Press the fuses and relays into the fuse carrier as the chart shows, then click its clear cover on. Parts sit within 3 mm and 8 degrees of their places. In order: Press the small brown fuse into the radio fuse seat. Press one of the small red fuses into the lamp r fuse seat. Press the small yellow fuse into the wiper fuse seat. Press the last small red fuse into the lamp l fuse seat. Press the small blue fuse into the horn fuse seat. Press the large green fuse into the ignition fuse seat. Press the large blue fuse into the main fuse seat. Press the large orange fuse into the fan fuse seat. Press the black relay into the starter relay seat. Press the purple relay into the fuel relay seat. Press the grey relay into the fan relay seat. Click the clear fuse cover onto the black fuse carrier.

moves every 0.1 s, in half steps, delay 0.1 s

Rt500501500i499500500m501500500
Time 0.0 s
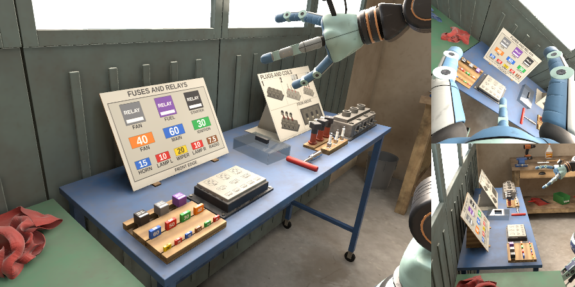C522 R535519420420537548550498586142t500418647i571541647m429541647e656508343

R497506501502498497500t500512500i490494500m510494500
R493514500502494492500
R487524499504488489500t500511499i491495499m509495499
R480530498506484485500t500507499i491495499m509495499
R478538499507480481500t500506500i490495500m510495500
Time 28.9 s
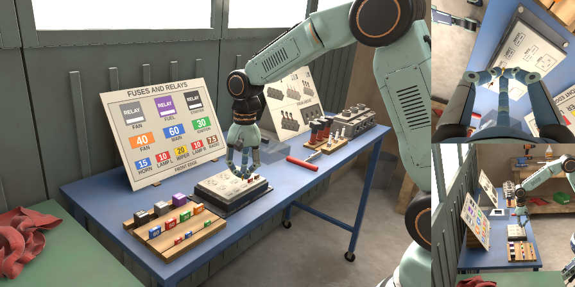C522 R523605454504600497428505569001t500489646i506505644m494505644e574500403

hold
R500500500
Ri491485491m508484491
hold
hold
hold
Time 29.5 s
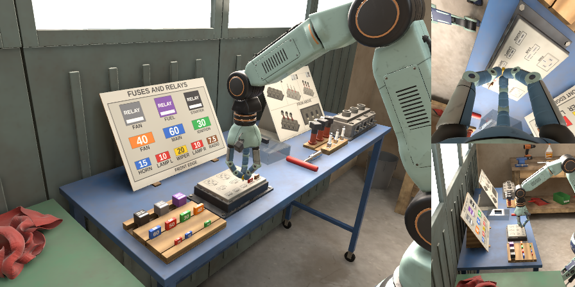C522 R524606454504600497428505569002t500489646i506505644m494505644e574500403

R500508500499498502500t500518490i483489487m517489487
R499516502499496502500
R499516502
R500514500
R501512498
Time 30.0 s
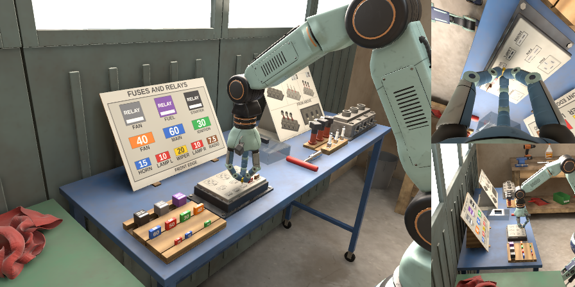C522 R523609454504600497427505568001t500490646i506506644m494506644e573501404

R501512498
R500514500
R500516500
hold
hold
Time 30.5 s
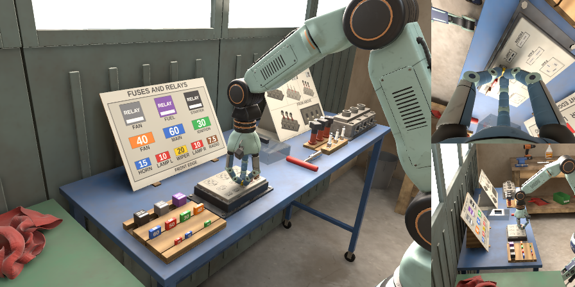C522 R523611454503600497427505568001t500490646i505506644m495506644e572501405

hold
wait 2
R500512500t500522486i479485482m521485482
R500516500t500523485i478485480m522485480
R500518500
R501518498
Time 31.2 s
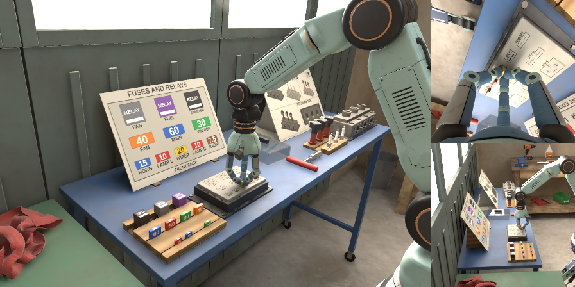C522 R523611454503600497427505568001t500491645i505506643m495506643e572501405

hold
Rm522484481
R500512500
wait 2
R500502500
R501494498
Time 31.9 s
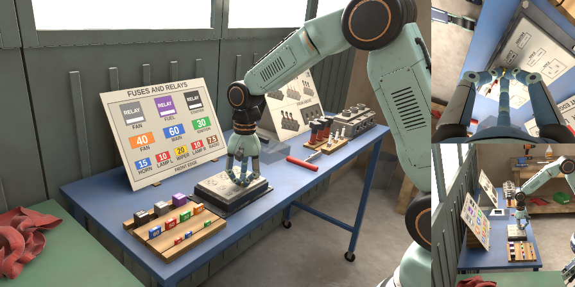C522 R524612454503600497427505568001t500491645i505506643m495506643e572501405

R501494498
hold
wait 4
R500498500t500517490i483487486m517487486
Rt500506497i494495496m506495496
Rt500499500i501501500m499501500
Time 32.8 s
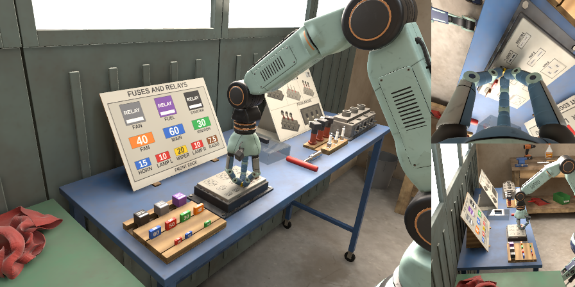C522 R524612454503600497427505568001t500491645i505506643m495506643e572501405

Rt500497500i502502500m497502500
Rt500497500i502502500
hold
Ri501500500
Rt500498500i503500501m498500501
R498498499t500497500i504500501m496500501
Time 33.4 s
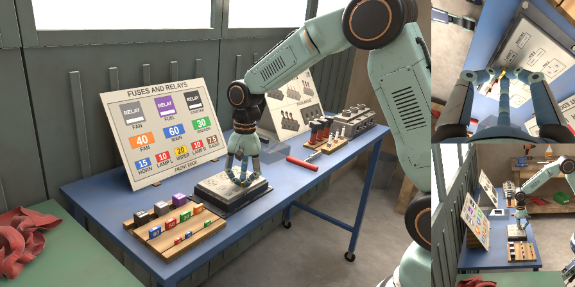C522 R524611454503600497427505568009t500486646i508509644m492508644e572501405

R498486496i505500502m495500502
R493474489
R480470470t500498501i503500502m497501502
R464472450i503500501m498501501
R449478429m498500501
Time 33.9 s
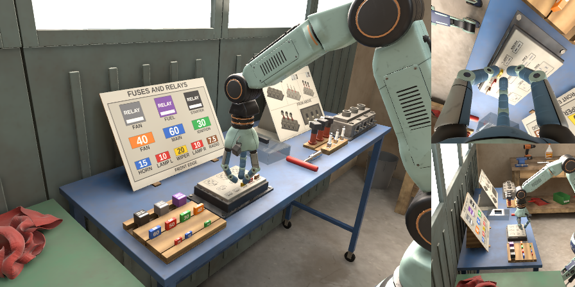C522 R519605447503600497427505568017t500483646i514509646m486509646e574499401

R438486416
R434494411500502500500
R435498409
R433500408
R435502409
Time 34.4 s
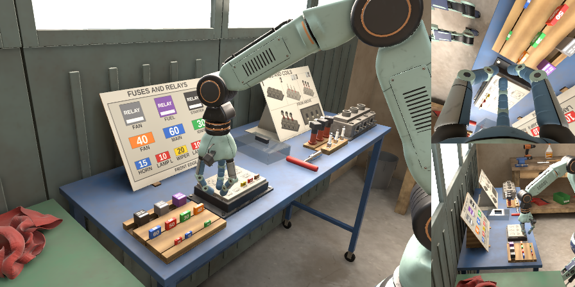C522 R502603423504600497427505569019t500482647i515509646m485509647e569500395

R434506411
R435510412
R444520421497502501500
R455528437
R470532460
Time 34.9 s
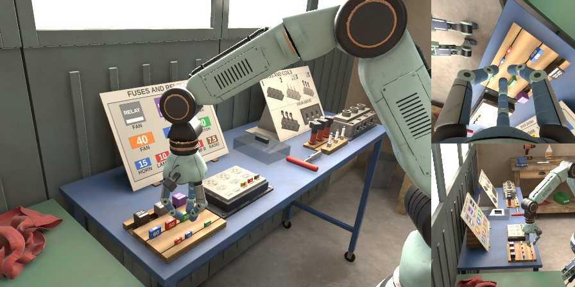C522 R486607402504600496428505569019t500482647i515509646m485509647e558505390

R483532477
R493526489
R498516496
R500508500
hold
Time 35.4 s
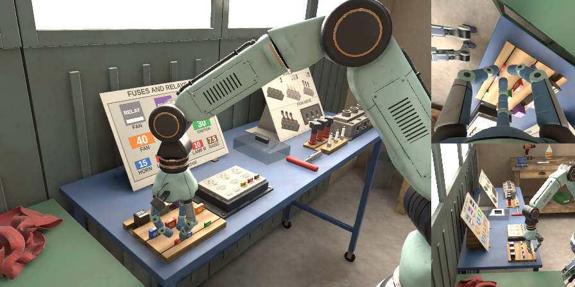C522 R483613398504600496428505569019t500482647i515509646m485509647e555507390

hold
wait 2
R499512502503500499500
R499524502t500505500i496498500m504498500
R500524500
R500516500t500505500i496498500m504497500
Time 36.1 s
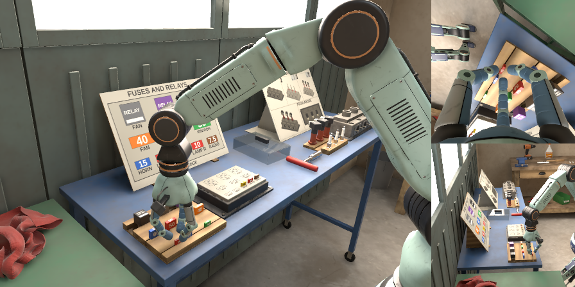C522 R483616399504600497428505569015t500485647i514508647m486508647e553509390

Rt500505500i496498500m505497500
Rt500501500i496497500
R500502500t500501499i499499499m502499499
R500506500t500508496i490494494m510494494
R500506500t500516491i483490488m517489487
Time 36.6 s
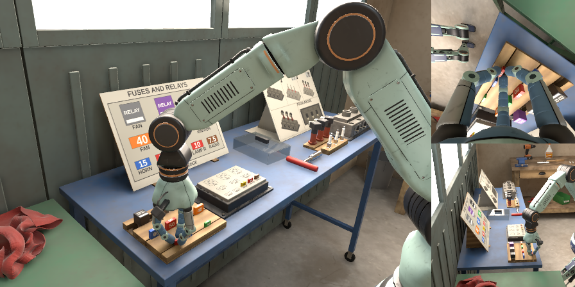C522 R483618399504600497428505569008t500487647i510506647m491506647e552509390

R500506500t500520488i479487484m521486483
Ri483487487m517487486
Rm517486486
R500496500t500518490
R499488502m516486487
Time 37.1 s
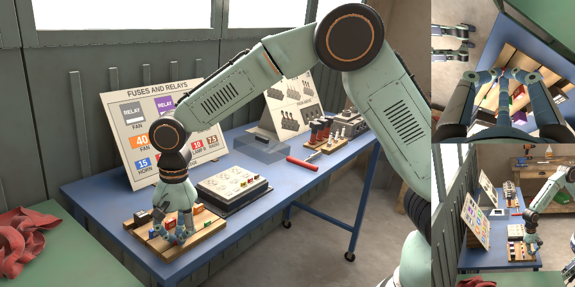C522 R483618399504600497428505569001t500490645i506505644m494505644e552509390

R501476503
R505466507t500519489i485486487m516485486
R514458520
R524456535
R538462554
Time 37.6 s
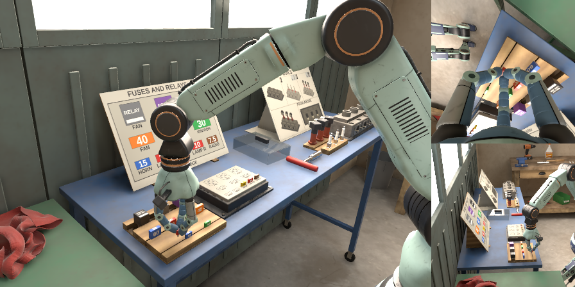C522 R485610402504600497428505569001t500489646i506505644m494505644e558505391

R550472570i485485488m515484487
R555482580
R556492583
R557498581
R557498581
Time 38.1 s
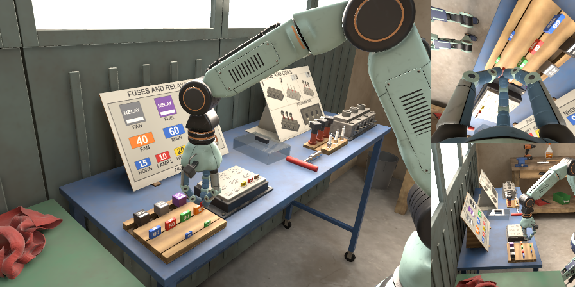C522 R499605422503600497428505569001t500489646i506505645m494505645e568501395

R557500581i487485488m515484487
R556500579
R550500570
R541500561
R531502543
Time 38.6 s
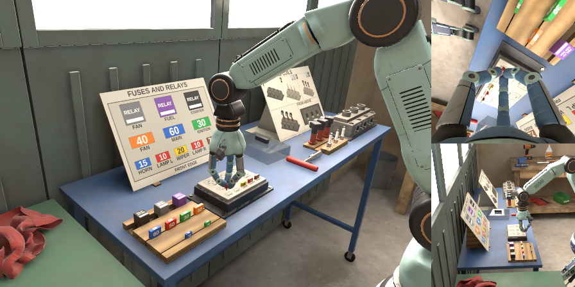C522 R514605442503600497428505569001t500489646i506505645m494505645e572500400

R520502530i487485488m514484487
R512504516498500499500
R505504507
R501504503501500498500t500520488i488485489m513484488
hold
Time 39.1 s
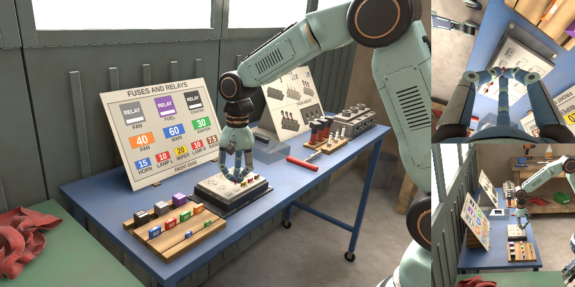C522 R518605448504600496428506569001t500489646i506505645m494505645e572500402

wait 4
Ri489484489m512483488
hold
hold
R500508500499500502500
R500516500501502503500
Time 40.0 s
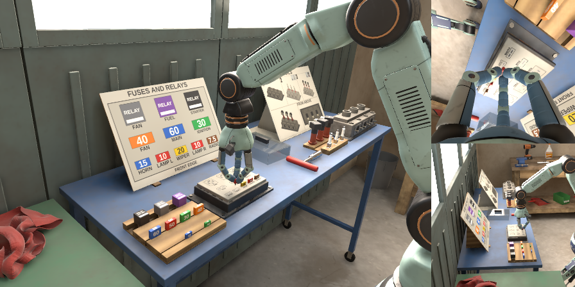C522 R518606448504600497428505569001t500489646i506504645m494504645e572500402

R500516500i490484490m511483489
R500512500
R500512500
R500512500
R500514500
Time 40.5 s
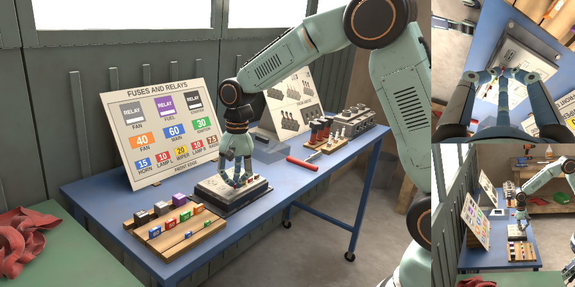C522 R518610448503600497429504570001t500489646i506504645m494504645e571501403

R501516498t500519489i481489485m519488485
hold
R501512498
hold
Rt500518490
hold
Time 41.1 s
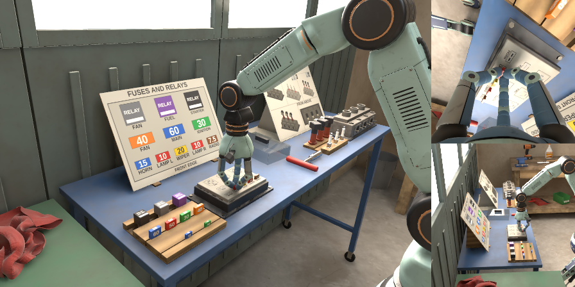C522 R518611448503600497429504570001t500489646i505505644m495505645e571501403

hold
R500512500t500522487i478485481m523484480
R500514500t500523485i476484479m524484478
R500516500m525484478
R500516500
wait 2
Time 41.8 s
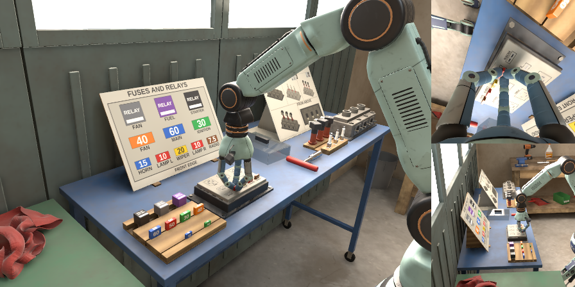C522 R518612448503600497429504570000t500490645i505505644m495506644e570502404

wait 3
R500502500
R500494500
R500494500
R500494500
hold
hold
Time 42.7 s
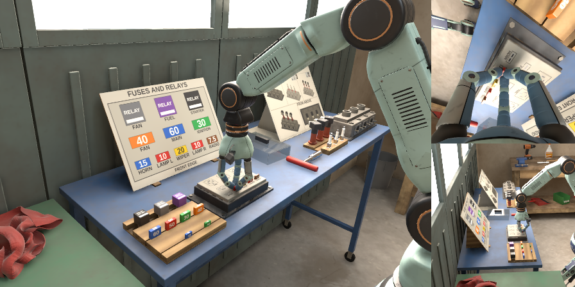C522 R518611448503600497429504570001t500490645i505506644m495506644e571501403

hold
R500496500
R500498500t500518490i481487485m519487485
Rt500506497i493495496m507495496
Rt500499500i501501500m499501500
Rt500497500i503502500m498502500
Rt500496499i504502499m496502499
hold
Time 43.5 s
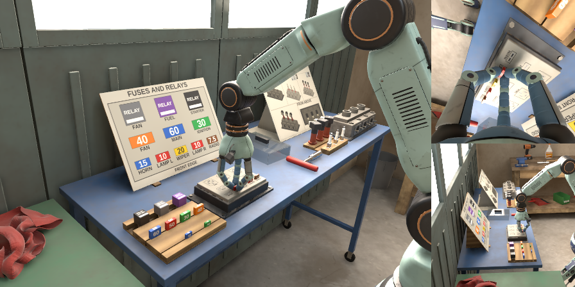C522 R518611448503600497429504570008t500486646i508507645m492508645e571501403

Ri502501500m498501500
Rt500499500i503501501m497501501
R498500499t500499501i504501502m496501502
R497490494t500498502i504501502m495501502
R494478487t500498501i504500501
R480476470
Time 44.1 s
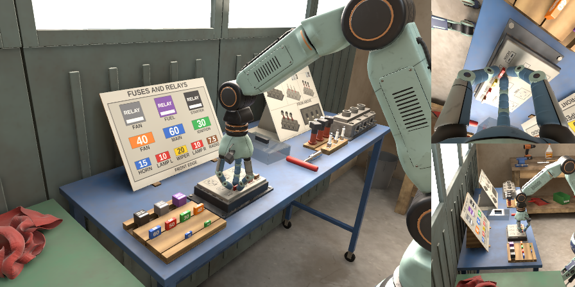C522 R517610447503600497429504570016t500483646i513509646m487509646e572500402

R466480451m498500500
R454486432
R447490419
R443496414
R443500414497498501500
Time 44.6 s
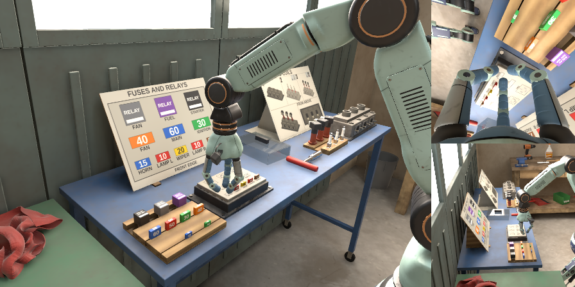C522 R506605431504600498429504570019t500482646i515509646m485509646e569500396

R443504414
R444508417
R451514425
R458520437
R471524458
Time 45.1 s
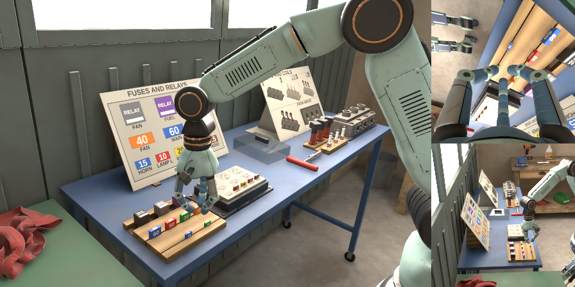C522 R492608409504600497428505569019t500482646i515509646m485509646e562503392

R483526477
R493522489
R498516496
hold
hold
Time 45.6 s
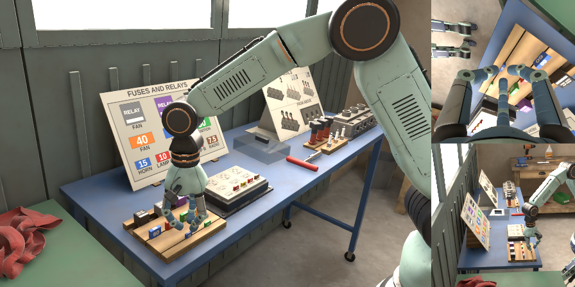C522 R488613404503600496428505569019t500482646i515509646m485509646e558505392

hold
hold
hold
R500512500
R500524500501500498500t500504500i497498500m504498500
R500524500
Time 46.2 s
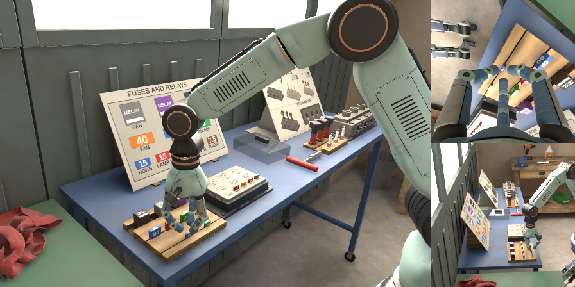C522 R488616404504600496428505569018t500483646i515508646m485509646e557506392

R498516499t500504500m504497500
R500508500t500504500i496498500m504497500
Rt500504500m504497500
R500502500t500499500i496498500m504497500
R500504500t500506497i493496496m508495495
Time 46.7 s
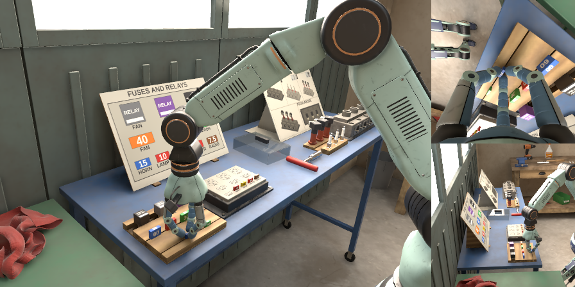C522 R488618404504600496428505569009t500487647i511507647m490506647e556507392

R500506500t500513493i485491490m516490489
R500506500t500520488i480487484m521487483
Rt500518489i484488487m517488486
R500504500t500518490i485487488m517487487
R500496500
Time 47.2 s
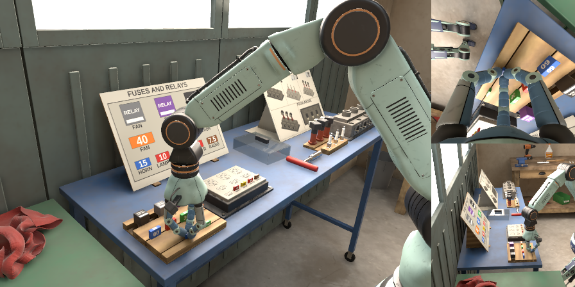C522 R488619404504600496428505569001t500489645i506505644m495505644e556507392

R500486500
R500476500
R502468504i486486488m516486486
R511460518
R519456532t500518489m515485487
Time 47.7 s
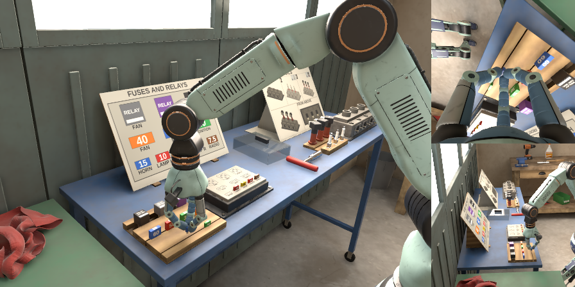C522 R489612406504600497428505569001t500489646i506505644m495505644e559505392

R531462550
R543472566
R547482575i487485488
R547490578
R549496579
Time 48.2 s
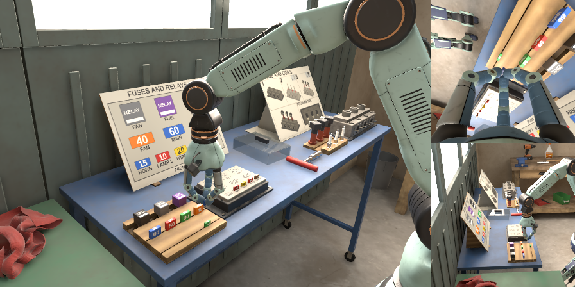C522 R500605423504600496428505569001t500489645i506505644m495505644e567501395

R548500576
R542500568i487485489m514485487
R536500558
R526502543
R518502529i488485489m513484488
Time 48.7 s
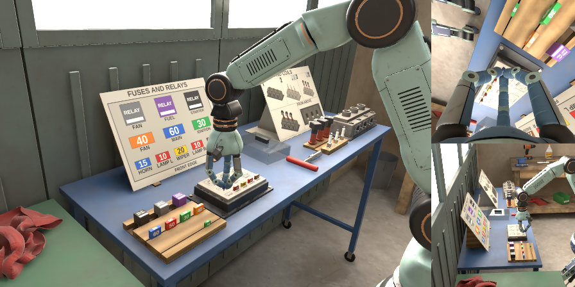C522 R511605440504600496428505569001t500489646i506505644m494505644e571500400

R508504514
R502506504
hold
Ri489484489
R500500500
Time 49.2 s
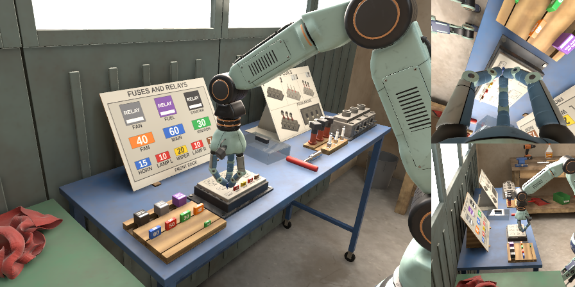C522 R512606442504600497428505569001t500489646i506505644m494504644e571500400

hold
Rt500520489i490485490m512484489
hold
hold
R500508500498502499500
